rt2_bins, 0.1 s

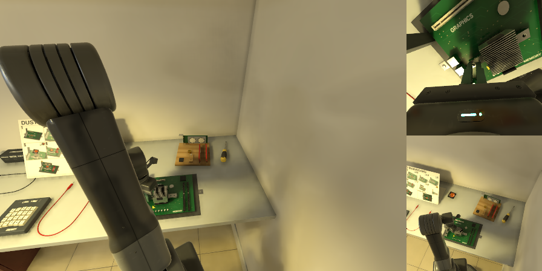R 383 -23 42, 0 0 -100, -74 -67 0, 8. Base. Camera -92 -42 651, 72 -39 -57, -48 -88 0

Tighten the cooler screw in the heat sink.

0 129 129 128 128 128 84 243 128 128 128
